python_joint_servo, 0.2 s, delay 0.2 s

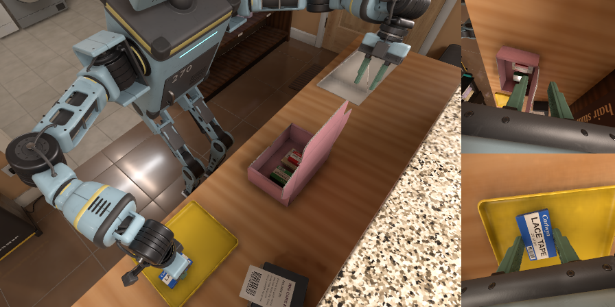R joints 130 68 -119 85 96 -72 101, 511 -506 824, 0 -1 -100, -100 -8 0, 49. L joints 125 29 -75 56 -73 96 -58, 644 192 1047, -2 -42 -91, 100 -1 -2, 34. Torso joints 379. Base. Camera 790 -520 1590, -43 42 -80, 76 65 -7
right.servo_j([2.272, 1.182, -2.079, 1.475, 1.672, -1.254, 1.754])
right.gripper.move(0.049)
left.servo_j([2.174, 0.500, -1.308, 0.976, -1.280, 1.679, -1.020])
left.gripper.move(0.034)
torso.move(0.379)
base.move(0.000, 0.000, 0.000)

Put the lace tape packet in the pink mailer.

right.servo_j([2.339, 1.204, -2.037, 1.509, 1.672, -1.359, 1.759])
right.gripper.move(0.045)
